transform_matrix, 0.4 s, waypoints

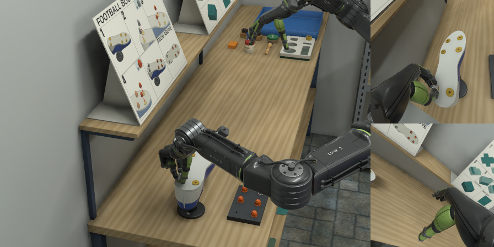R 468 -212 361, 0 0 -100, 100 0 0, 96, tips 15 -12 123, 21 106 124, 4 106 125, -13 107 122, -28 104 102. L 561 306 140, 0 1 -100, -73 68 1, 14, tips 16 -31 124, 24 -60 125, 6 -61 124, -10 -43 56, -22 -41 51. Base. Camera 21 1531 1074, 34 -80 -49, -92 -39 0
right matrix: 0.000 1.000 -0.001 0.468 1.000 0.000 0.000 -0.212 0.000 -0.001 -1.000 0.361; gripper: 0.096; thumb: 0.015 -0.012 0.123; index: 0.021 0.106 0.124; middle: 0.004 0.106 0.125; ring: -0.013 0.107 0.122; little: -0.028 0.104 0.102
left matrix: -0.680 -0.733 -0.003 0.561 -0.733 0.680 0.011 0.306 -0.006 0.010 -1.000 0.140; gripper: 0.014; thumb: 0.016 -0.031 0.124; index: 0.024 -0.060 0.125; middle: 0.006 -0.061 0.124; ring: -0.010 -0.043 0.056; little: -0.022 -0.041 0.051
base: 0.000 0.000 0.000

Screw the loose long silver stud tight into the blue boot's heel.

right matrix: 0.000 1.000 -0.002 0.469 1.000 0.000 0.001 -0.213 0.001 -0.002 -1.000 0.361
left matrix: -0.086 -0.996 -0.002 0.561 -0.996 0.086 0.007 0.305 -0.007 0.002 -1.000 0.140; thumb: 0.016 -0.032 0.124; middle: 0.006 -0.060 0.124; ring: -0.010 -0.044 0.055; little: -0.021 -0.041 0.051
